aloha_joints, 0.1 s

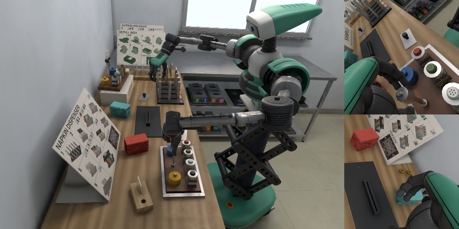R joints 90 52 -73 101 83 -65 8, 558 -135 233, 0 0 -100, 76 65 0, 51, tips 15 13 124, 24 80 125, 6 80 125, -10 40 66, -22 39 59. L joints 104 62 -109 74 134 -78 -93, 503 334 127, -1 1 -100, 11 99 1, 36, tips 15 -22 125, 24 -72 126, 7 -72 125, -10 -41 64, -21 -39 58. Torso joints 239. Base. Camera 611 1064 751, -10 -84 -53, -99 8 7
[1.821, 1.086, -1.904, 1.297, 2.342, -1.365, -1.626, 0.37, 0.015, -0.022, 0.125, 0.024, -0.072, 0.126, 0.007, -0.072, 0.125, -0.010, -0.041, 0.064, -0.021, -0.039, 0.058, 1.576, 0.904, -1.270, 1.755, 1.444, -1.138, 0.137, 0.54, 0.015, 0.013, 0.124, 0.024, 0.080, 0.125, 0.006, 0.080, 0.125, -0.010, 0.040, 0.066, -0.022, 0.039, 0.059, 0.239, 0.000, 0.000, 0.000]

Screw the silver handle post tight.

[1.854, 1.279, -1.914, 1.559, 2.214, -1.029, -1.137, 0.37, 0.015, -0.021, 0.125, 0.024, -0.073, 0.126, 0.007, -0.072, 0.125, -0.010, -0.041, 0.065, -0.021, -0.039, 0.060, 1.574, 0.903, -1.271, 1.753, 1.443, -1.136, 0.136, 0.53, 0.015, 0.013, 0.124, 0.024, 0.080, 0.125, 0.006, 0.080, 0.125, -0.010, 0.040, 0.066, -0.022, 0.039, 0.059, 0.239, 0.000, 0.000, 0.000]
